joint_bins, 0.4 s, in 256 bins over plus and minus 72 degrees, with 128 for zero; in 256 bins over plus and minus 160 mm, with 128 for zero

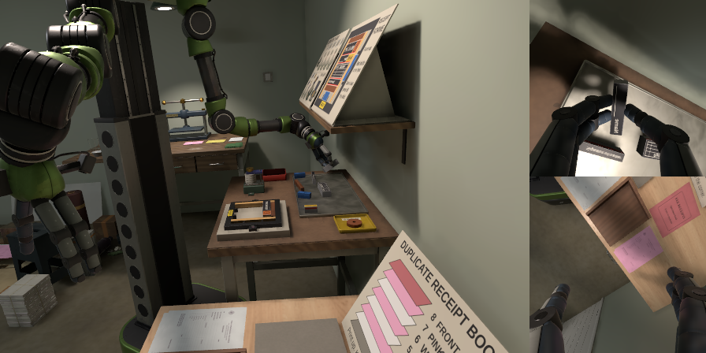R joints 42 64 22 -28 -115 -47, 529 -681 253, 0 0 -100, 100 0 0, 126, tips 0 -75 146, 12 74 147, -12 74 147. L joints 49 2 86 63 -73 70, 499 490 78, 51 10 -86, 68 -66 33, 13, tips 0 16 145, 12 -14 146, -12 -14 146. Torso joints 728. Base. Camera 1013 -891 473, -50 82 -29, 86 50 -7

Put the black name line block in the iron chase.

128 128 128 128 128 128 255 128 128 128 128 128 128 128 128 128 120 119 144 109 102 88 0 128 128 128 128 128 128 128 128 128 128 128 128 128
